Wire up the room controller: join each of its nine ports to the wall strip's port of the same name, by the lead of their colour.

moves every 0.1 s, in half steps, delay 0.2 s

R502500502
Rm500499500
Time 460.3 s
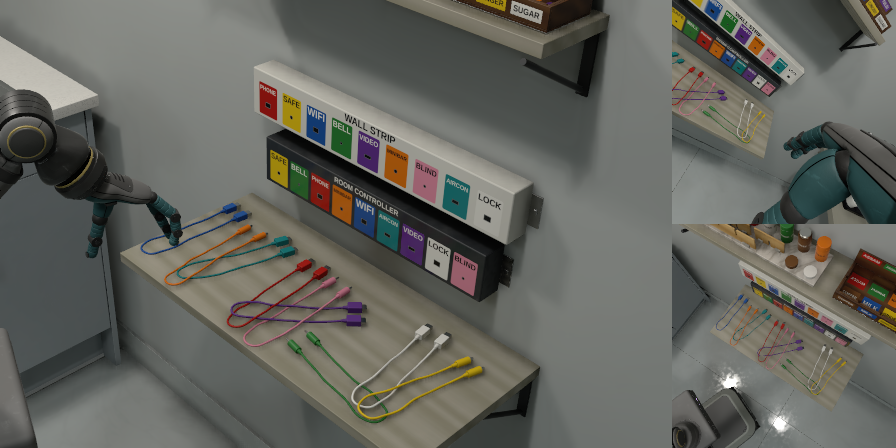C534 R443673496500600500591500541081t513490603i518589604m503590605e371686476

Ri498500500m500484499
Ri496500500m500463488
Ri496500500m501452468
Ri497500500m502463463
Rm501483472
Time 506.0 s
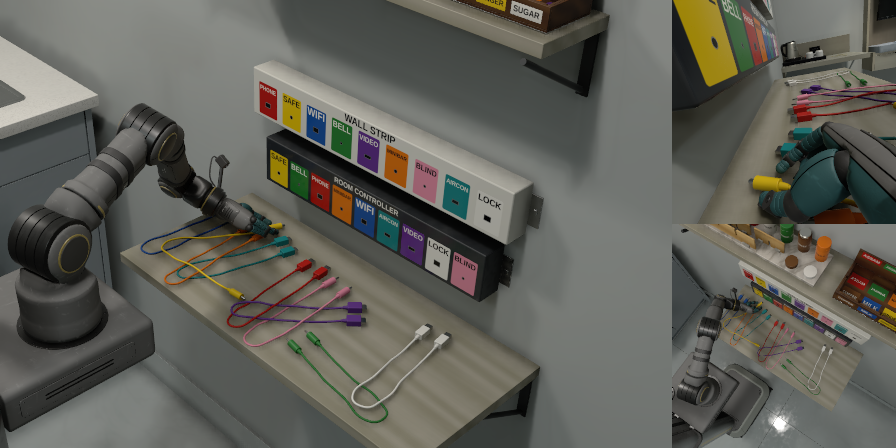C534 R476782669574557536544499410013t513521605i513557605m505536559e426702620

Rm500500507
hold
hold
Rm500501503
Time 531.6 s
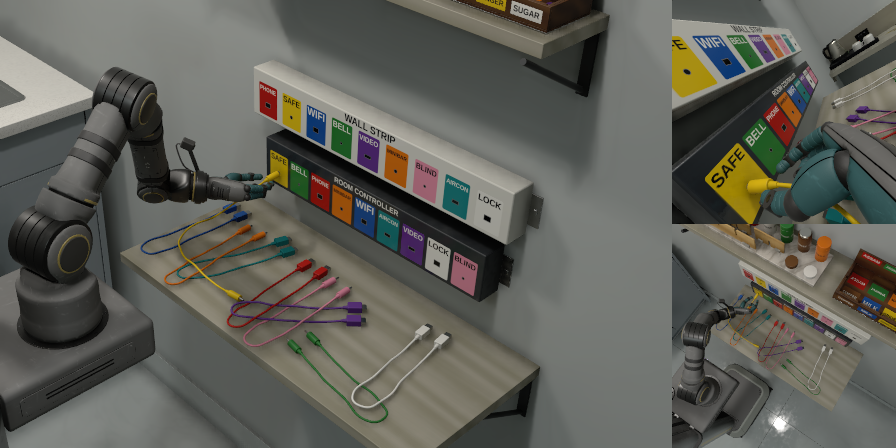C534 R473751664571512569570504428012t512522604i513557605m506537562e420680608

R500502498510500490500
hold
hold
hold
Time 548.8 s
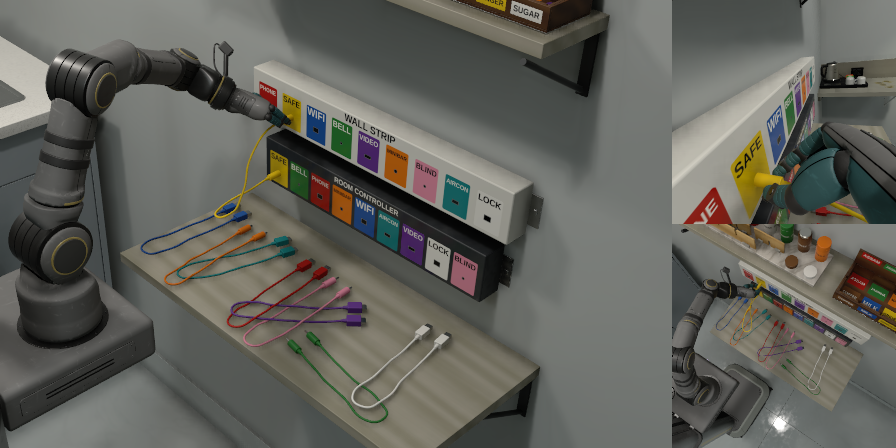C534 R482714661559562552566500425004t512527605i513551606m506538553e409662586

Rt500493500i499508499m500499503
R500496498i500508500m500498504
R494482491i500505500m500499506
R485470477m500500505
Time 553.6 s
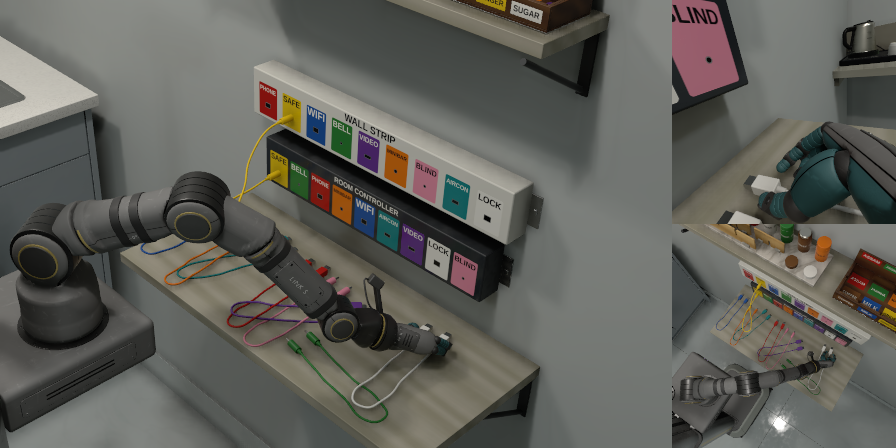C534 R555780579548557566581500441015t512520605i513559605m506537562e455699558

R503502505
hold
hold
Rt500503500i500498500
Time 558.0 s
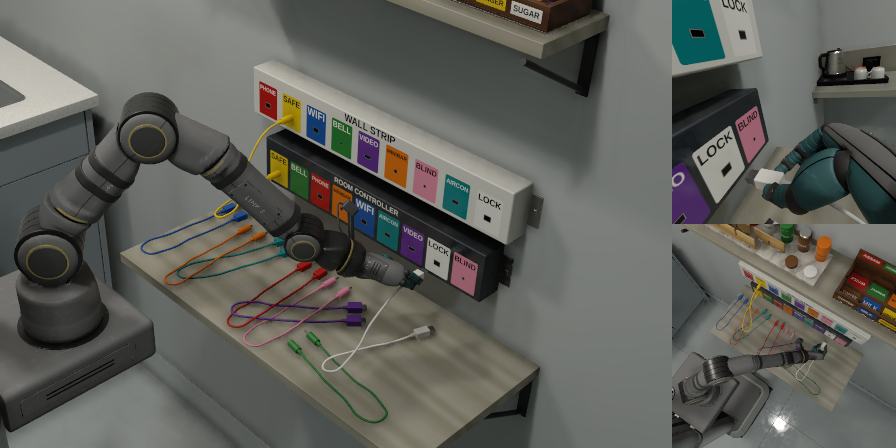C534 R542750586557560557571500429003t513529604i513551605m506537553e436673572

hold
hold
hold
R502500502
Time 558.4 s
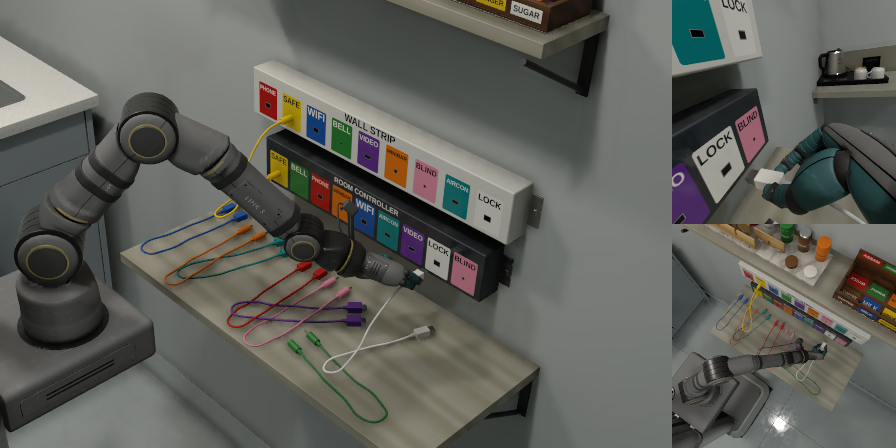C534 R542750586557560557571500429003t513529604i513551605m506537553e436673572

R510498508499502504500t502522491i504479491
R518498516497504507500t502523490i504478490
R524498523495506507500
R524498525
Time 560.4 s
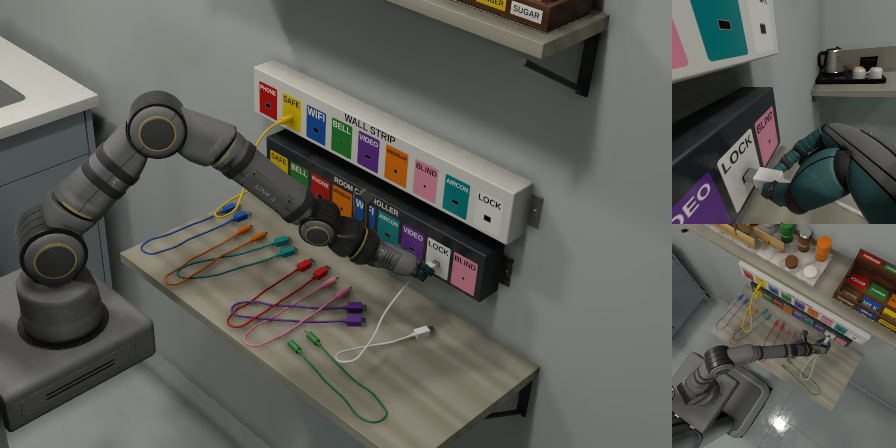C534 R547749590556564553568501427003t515529604i515551605m506537553e438676580

R507498505t501523490
R508500507
R506500507
hold
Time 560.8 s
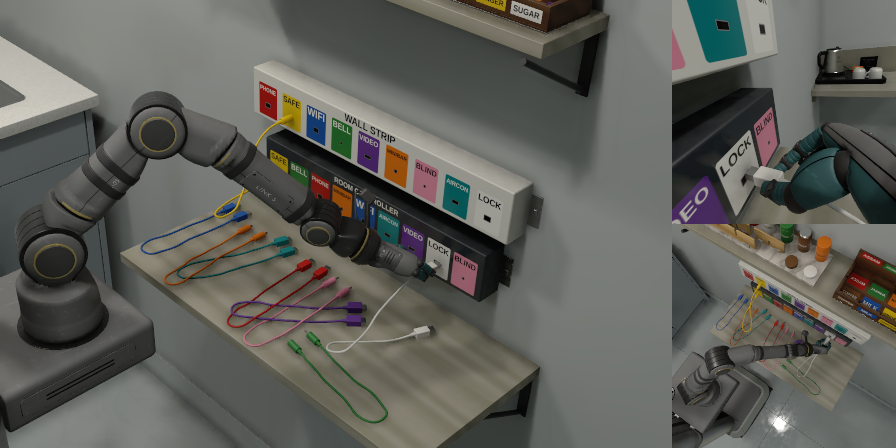C534 R548749590556564553568501427003t516529604i514552605m506537553e438676580

hold
hold
R500500502
R498500500
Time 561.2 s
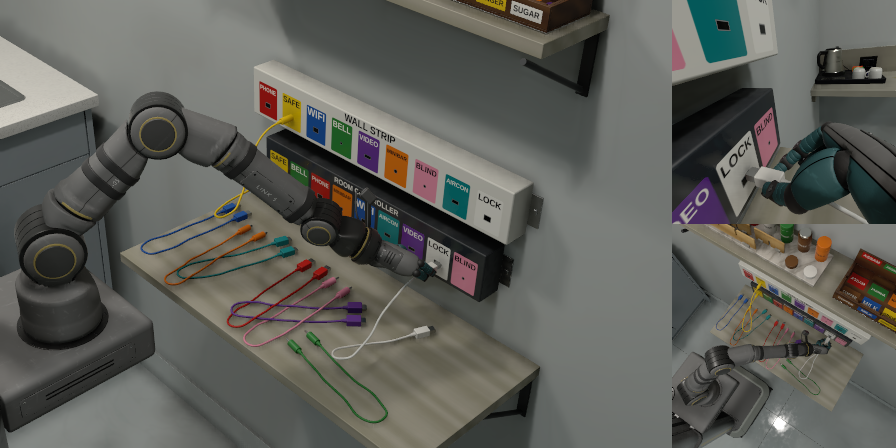C534 R548749590556564553568501427003t515529604i514552605m506537553e438677581

R494504499
R492506500
R496506501
R501502504
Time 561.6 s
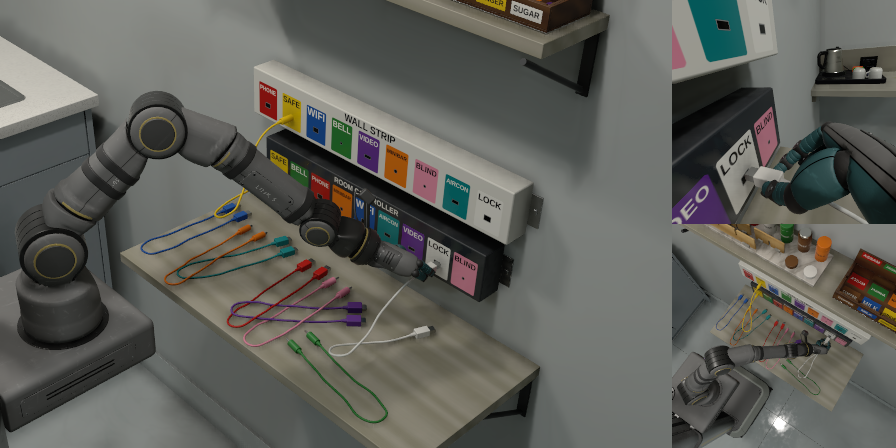C534 R547750590556564553568501427003t515529604i514552605m506537553e438676580

R506500507
R508500507
hold
R505500505
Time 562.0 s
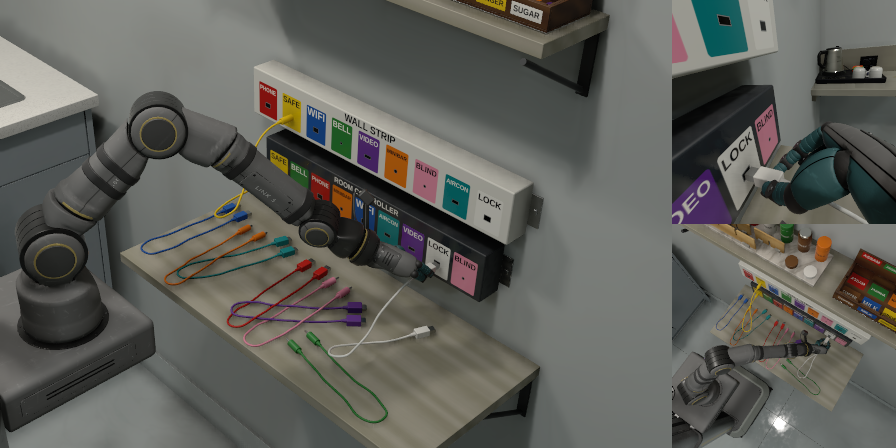C534 R547750591556564553568501427003t515529604i514552605m506537553e438676580

hold
hold
R500500500
R494500493t503521491i503479491
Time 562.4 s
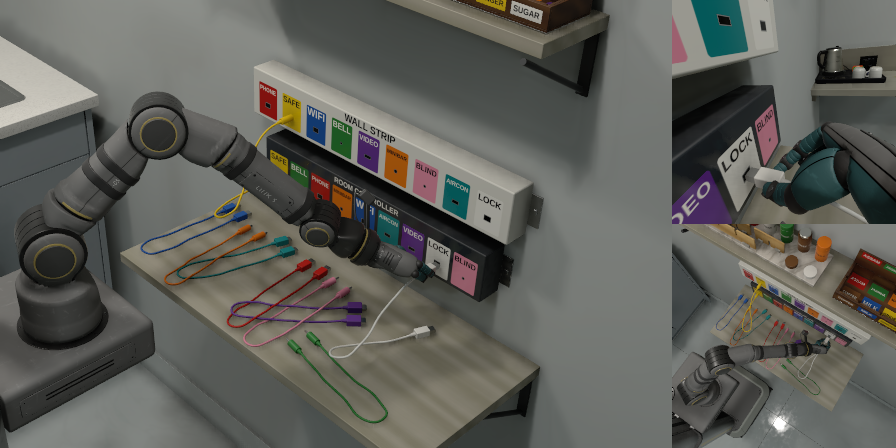C534 R547750591556564553568501427003t514529604i514552605m506537553e438677581

R492502490t502520492
R491500488t501519492i503481492
R487498487
R484498485
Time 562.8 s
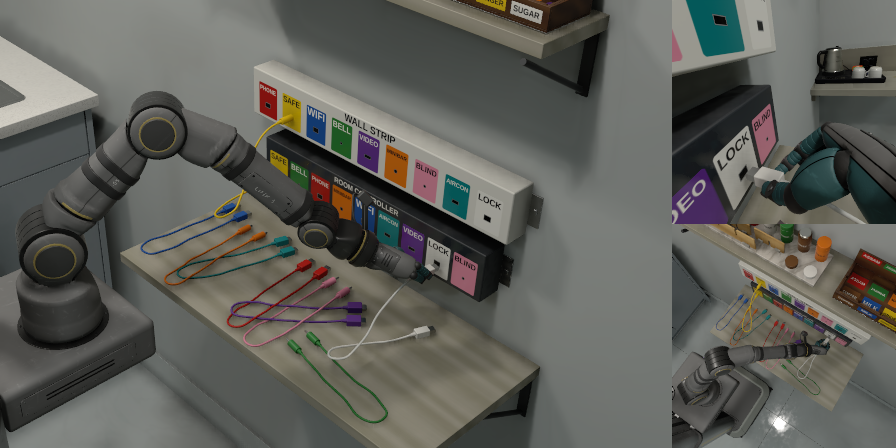C534 R546750590556564553568501427003t515529604i513551605m506537553e438676580

R482496482t500518493
R482498482
R487496489
hold
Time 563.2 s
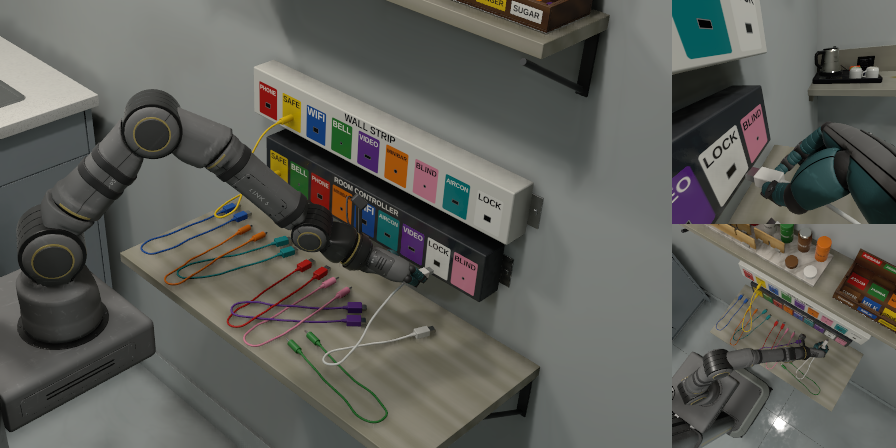C534 R544750587556564553568501427003t515529604i513551605m506537553e437674577

Ri503482493
Rt500518493
hold
R500500500
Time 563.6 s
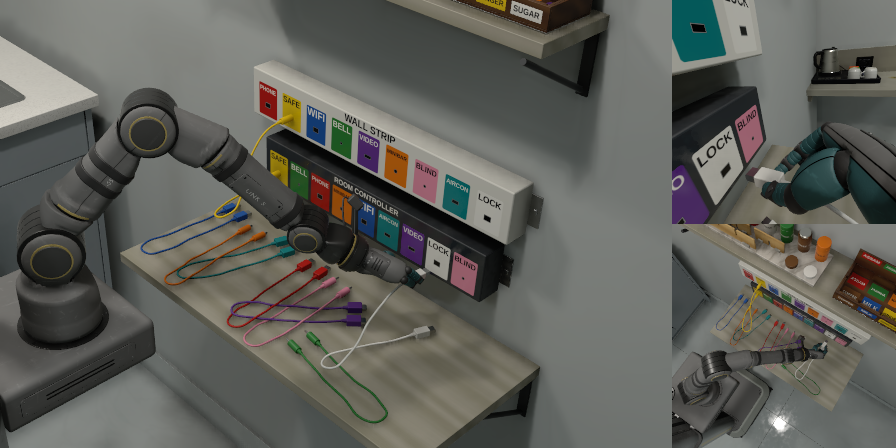C534 R542750586556564553568501427003t515529604i513552605m506537553e436673576

hold
R500502498
hold
hold
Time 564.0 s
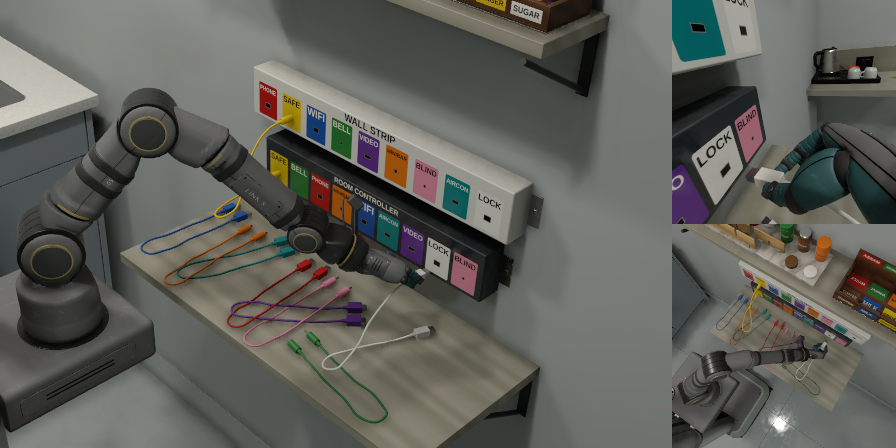C534 R542750586556564553568501427003t514529604i513552605m506537553e436673576

R502500500
hold
hold
hold
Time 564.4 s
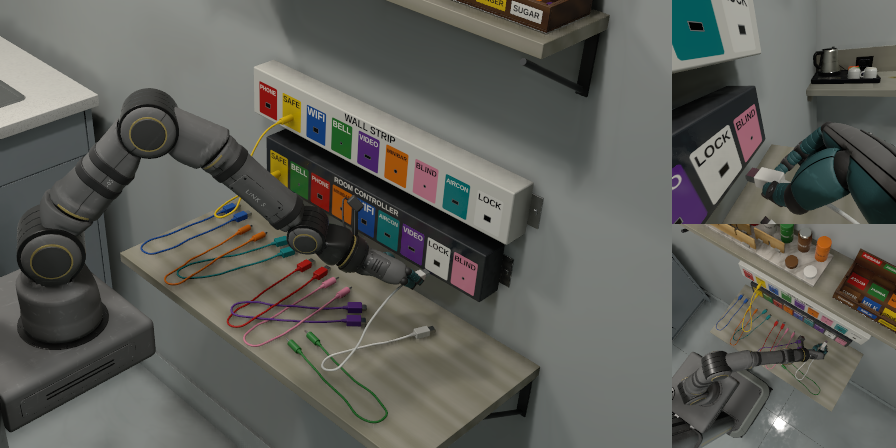C534 R542750586556564553568501427003t514529604i513552605m506537553e436673576

R508500508497498497500t500521491i504478490
R514498515496492493500t500522491i504477490
R519498522495490489500
R521498522497488488500i503477489
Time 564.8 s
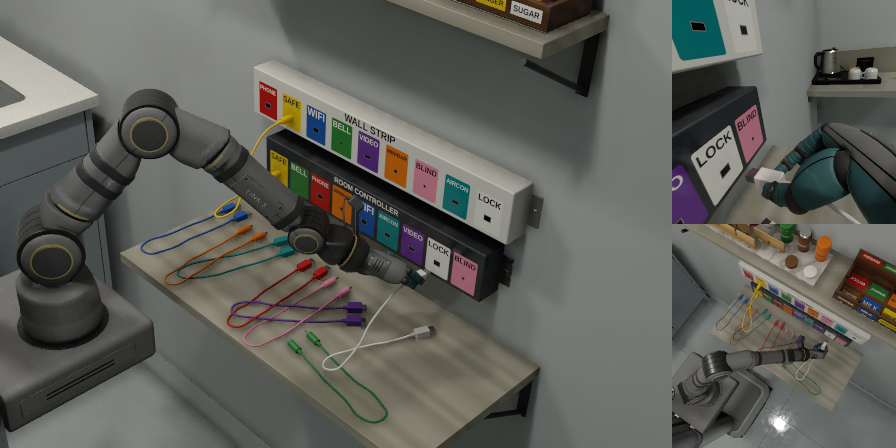C534 R543750586556563553569500427003t514529604i514552605m506537553e436673576

R516498519498492490500t504522491
R513500513
R511498512
R508500510
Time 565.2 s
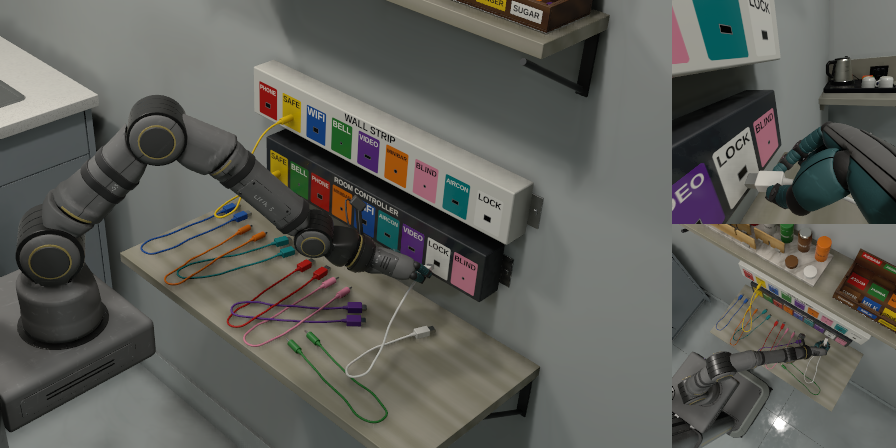C534 R546750590557561555573494432002t510529604i514551605m506537553e439676575

Rt506522491
R502500502
Rt507523491
hold
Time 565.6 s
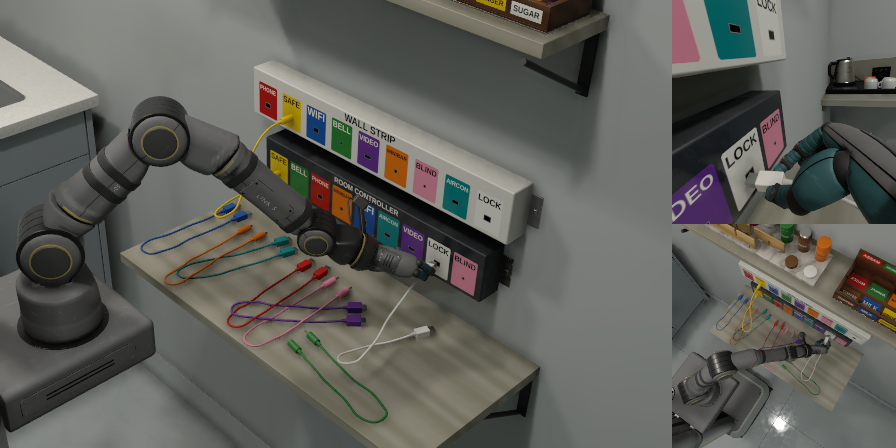C534 R548750591557561555573494432002t510529604i514551605m506537553e440677576

hold
R498500498
R494500493t507522491i503479491
R490500490500502500500t507521491i503480491
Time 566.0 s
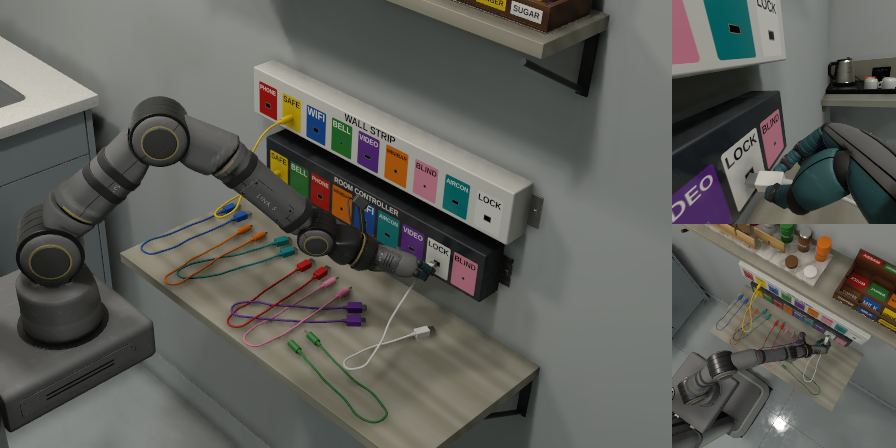C534 R548750591557561555573494432003t511529604i514551605m506537553e440677576

R489500488t506520492i503481492
R487500487t503520492i503482493
R484500483t501519492
R482500482
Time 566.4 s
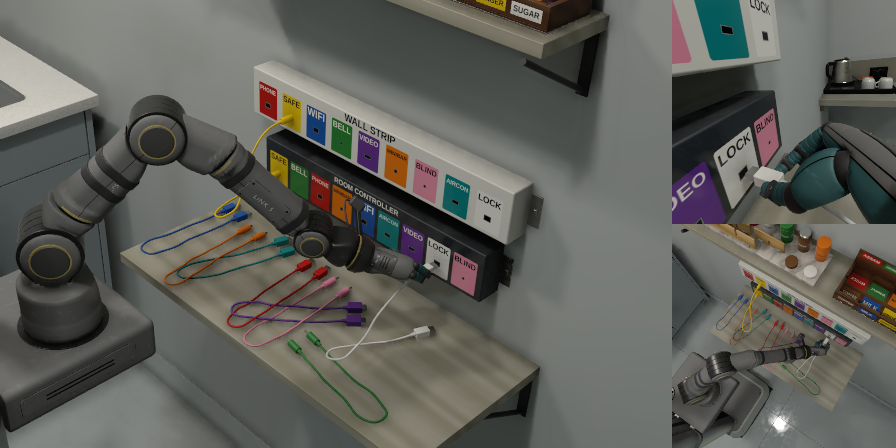C534 R546750589558561555572493431003t516529605i514551605m506537553e439676575

R482500482
R487498487t499518493
hold
Rt499517493
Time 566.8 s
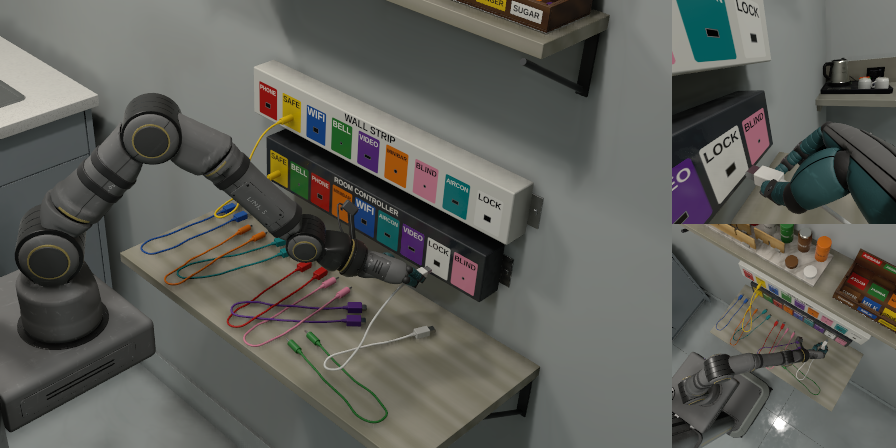C534 R543750586558561555572493431003t516529604i513552605m506537553e437674573

hold
Rt499517493
R502500502
R510500508497498503500
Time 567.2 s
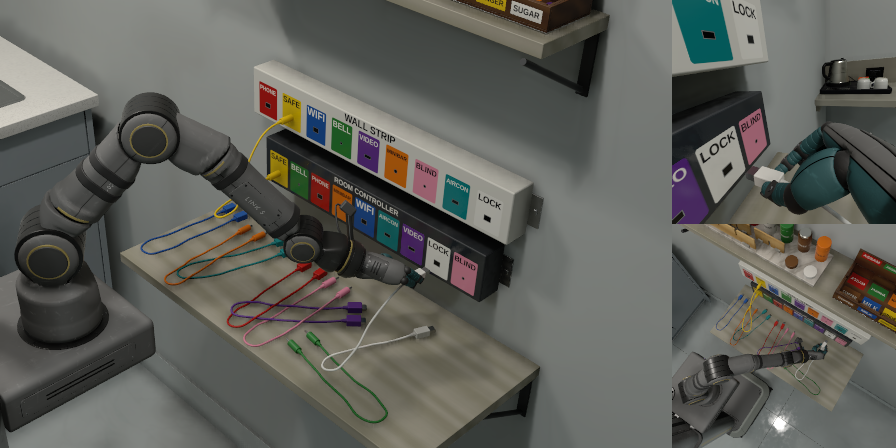C534 R542750586558561555572493431003t515529604i513552605m506537553e437673572

R518500516493496506500
R524498523489494507500
R524498523489494507500
R516498517
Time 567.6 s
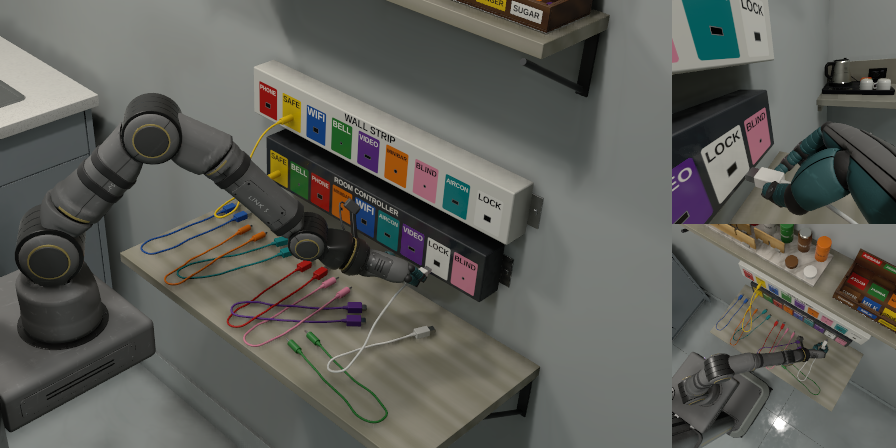C534 R544750587556563554573493432003t514529604i513552605m506537553e437674573

R508500508497498503500
hold
hold
R500498500
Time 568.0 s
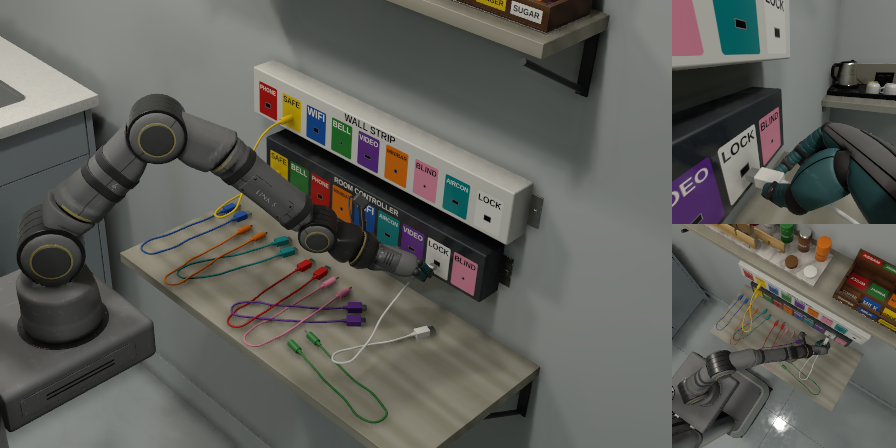C534 R547750590553567553575492434003t514529604i513552605m506537553e439676576

hold
hold
hold
R500498500
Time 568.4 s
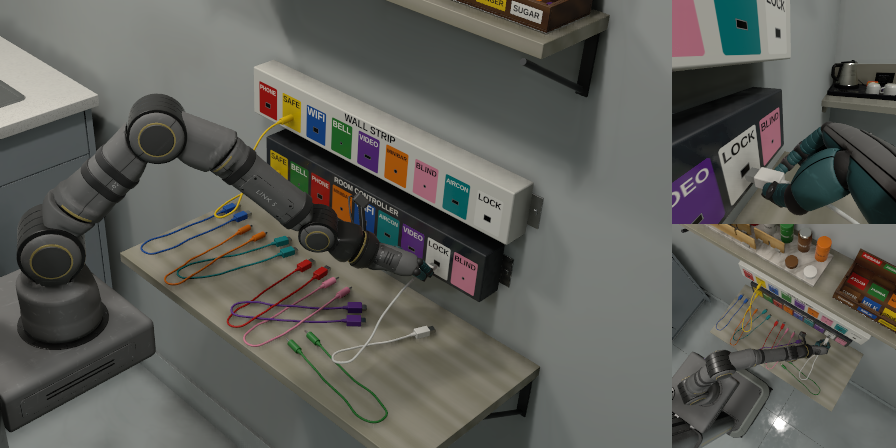C534 R547750590553567553575492435003t514529604i513552605m506537553e439676576

hold
hold
Rt499517493
hold
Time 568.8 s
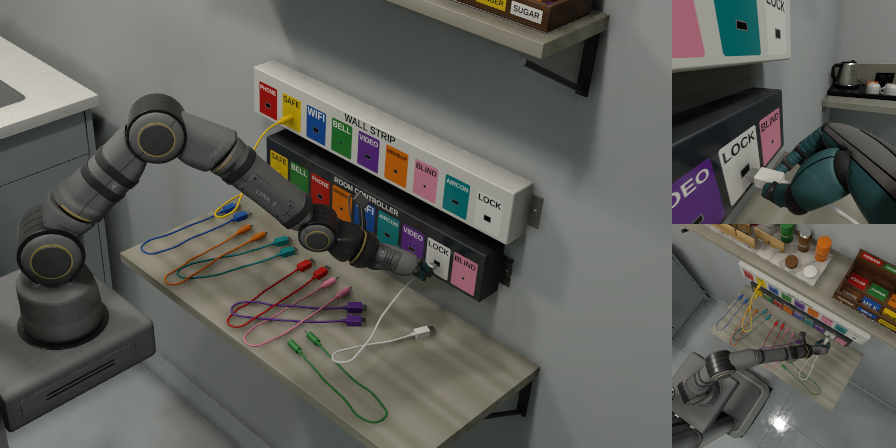C534 R547750590553567553575492435003t514529604i513552605m506537553e438676576

hold
hold
hold
hold
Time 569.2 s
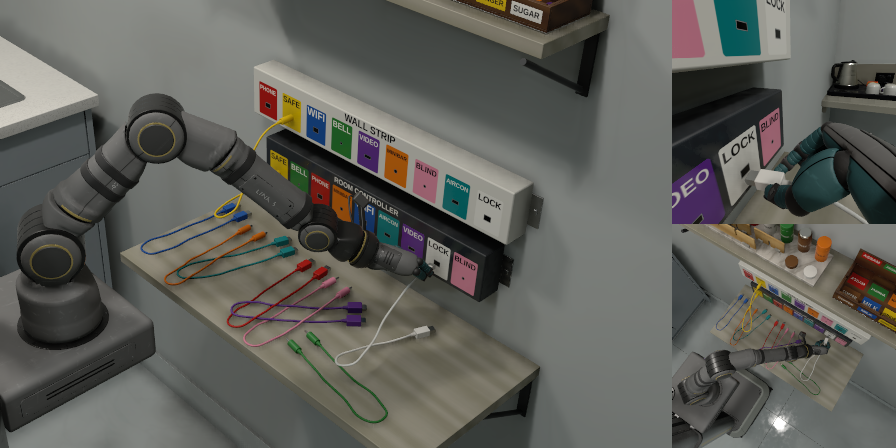C534 R547750590553567553575492435003t511529604i513552605m506537553e438676576

Rt503517494
hold
hold
hold
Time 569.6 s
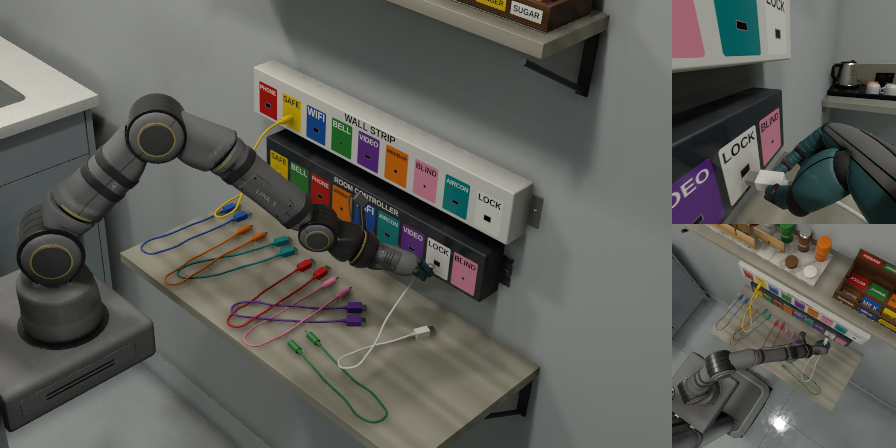C534 R547750590553567553575492435003t511529604i513551605m506537553e438676576

R500500500504502501500
R498500500506506501500t503516495i503484494
R498500500509508502500t503514496i502485495
R498498500511508502500t503513496i502487495
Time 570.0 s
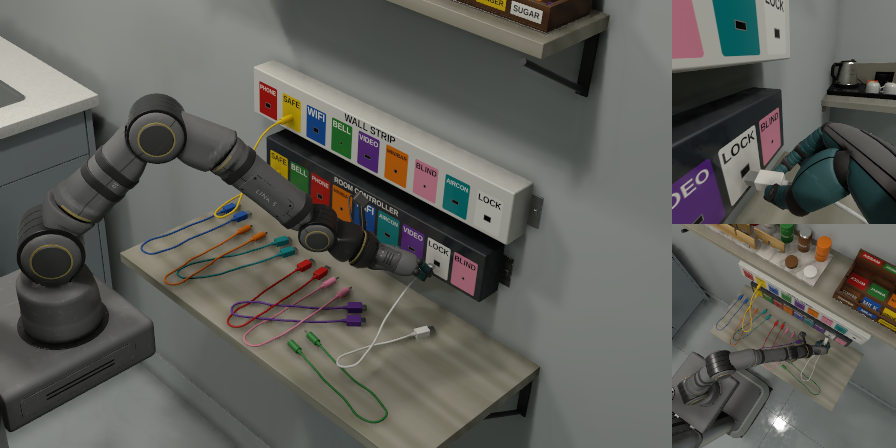C534 R547750590553566553575493434003t511528604i513551605m506537553e438676576

R500498500511508502500t503512496
R500500500511508502500i502488495
R500500500t502512496i502489496
hold
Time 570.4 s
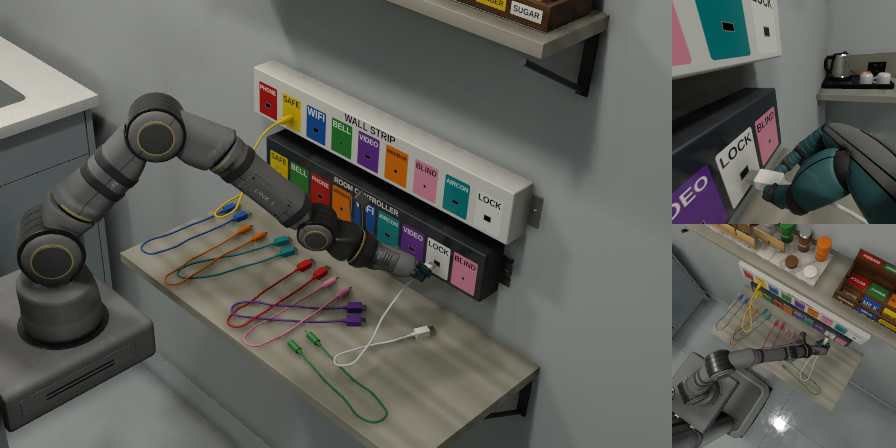C534 R546749590555563554571498430004t513528605i513551605m506537553e438675577

Rt501511497
hold
hold
R502500502505500503500i501490497
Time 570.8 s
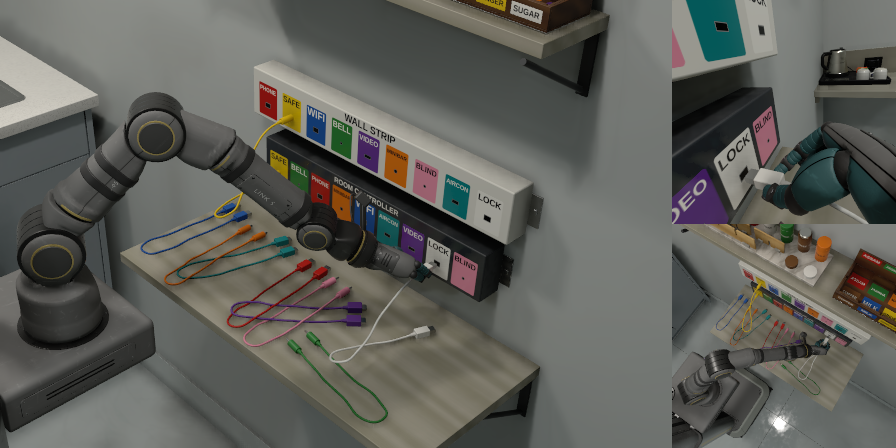C534 R546749590555563555570500429004t513528605i513551605m506537553e438675577

R504502501507500505500
R506502501507500505500
R507500503
R508498508
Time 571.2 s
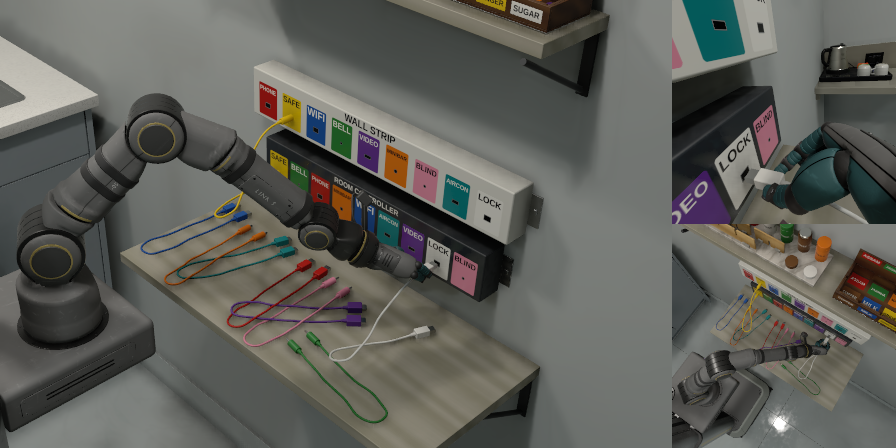C534 R547750590554562556570503429004t513528605i513552605m506537553e438676576

R510498510
R508500508
hold
hold
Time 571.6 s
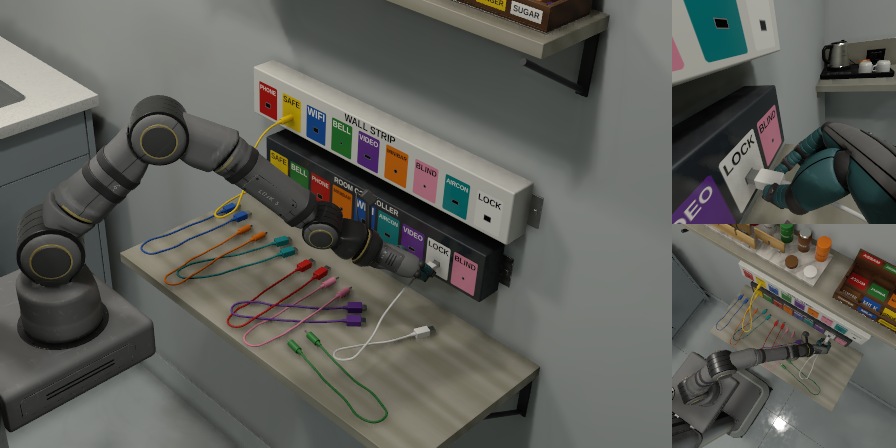C534 R548750591554562557570504429004t512528605i513552605m506537553e439676576

hold
R506500507t503513496i502487496
R508498510t504518493i503482493
R511498514500500502500
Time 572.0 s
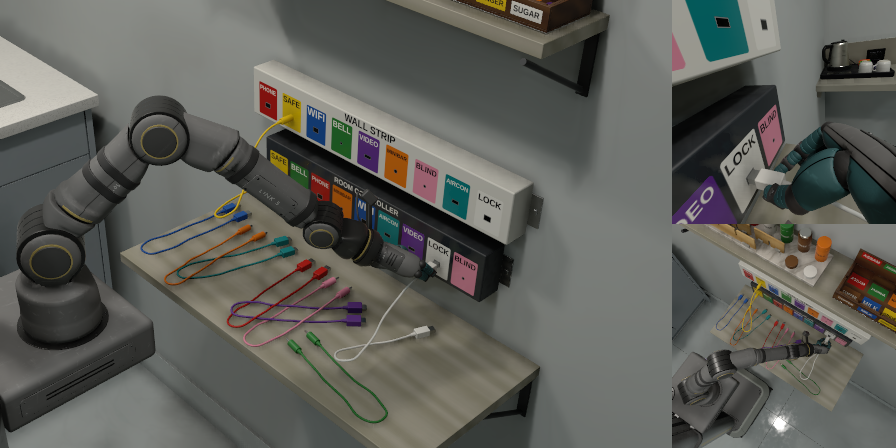C534 R548750591554562557570505429004t512528605i513552605m506537553e439677577

R512498516t504519493i504481492
R512498516502502502500
R512498518
R512498518
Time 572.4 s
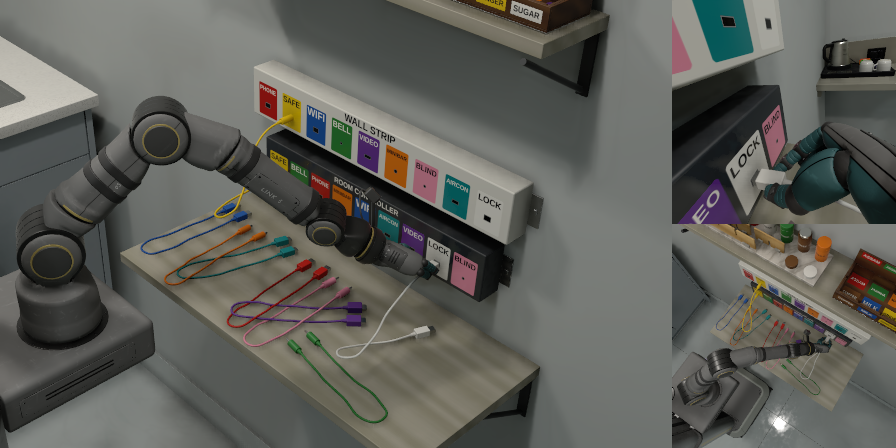C534 R549749592554562557570505429003t512529604i517552605m506537553e440677578

Rt508518493i495481491
Rt506516494i494486494
hold
hold
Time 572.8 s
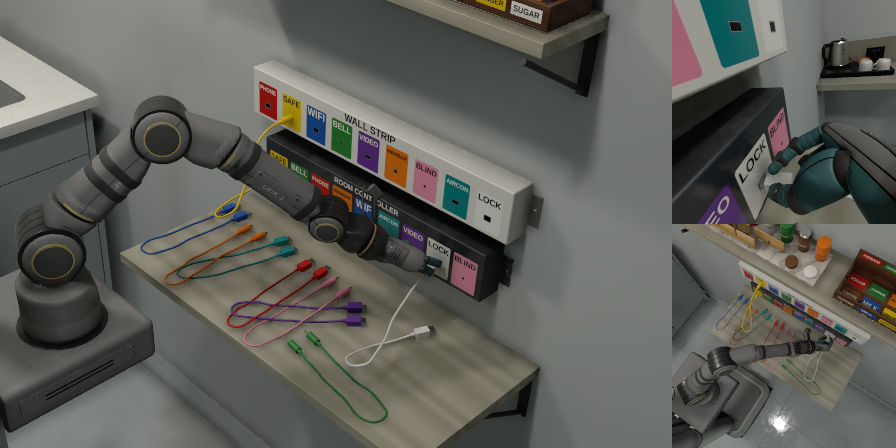C534 R551748594555561557569506428000t509531603i517549605m506537553e440678580

hold
hold
hold
Rt504516494i499484493
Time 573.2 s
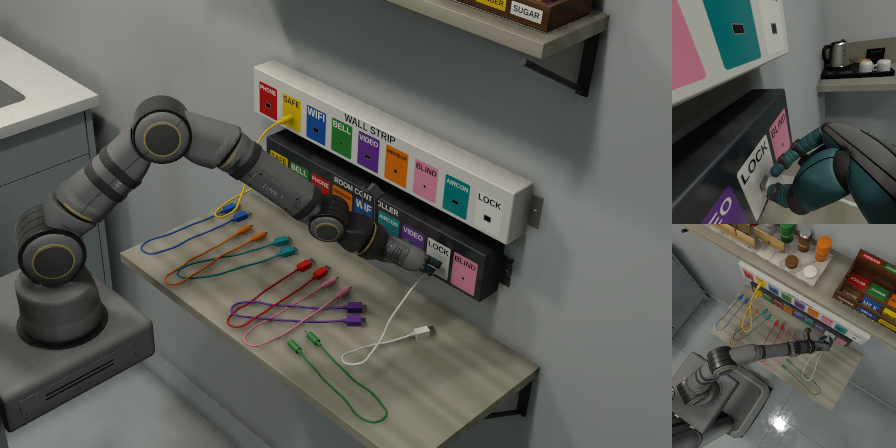C534 R550748594555561557569505428000t510531604i517549605m506537553e440678580

R503506505t502508497i499492497
R501504504t501500500i501500500
R500504502500500500500t502499500i502501500
R500500502t502498500i501502500
